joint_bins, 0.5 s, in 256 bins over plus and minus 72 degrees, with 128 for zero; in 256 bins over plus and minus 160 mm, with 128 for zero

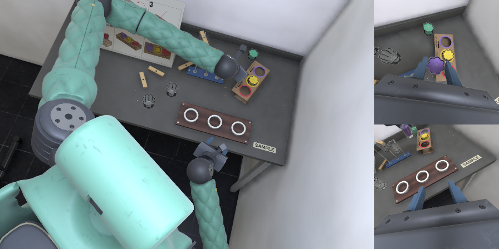R joints 6 22 -56 133 -18 -80 -136, 514 47 122, 76 21 -62, 27 -96 0, 58. L joints 65 51 -90 111 28 -63 -104, 808 232 134, 65 1 -76, 1 -100 0, 42. Torso joints 869. Base. Camera 61 -101 1349, 31 22 -93, 76 -65 10

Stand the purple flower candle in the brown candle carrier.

128 128 128 128 128 128 128 134 136 115 125 102 144 149 102 91 128 128 128 128
